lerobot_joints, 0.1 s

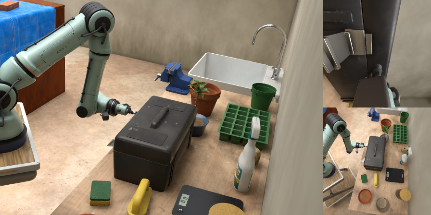R joints -3 49 8 139 -128 100 77, 773 -89 149, 72 -69 0, 18 19 97, 0. Camera 224 -1279 841, 43 79 -45, 90 -42 11
{"j1.pos": -2.5, "j2.pos": 49.4, "j3.pos": 8.0, "j4.pos": 138.9, "j5.pos": -128.0, "j6.pos": 99.6, "j7.pos": 77.5, "grip.pos": 0}

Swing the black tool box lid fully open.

{"j1.pos": -2.4, "j2.pos": 48.5, "j3.pos": 8.3, "j4.pos": 139.3, "j5.pos": -127.9, "j6.pos": 98.6, "j7.pos": 76.8, "grip.pos": 0}
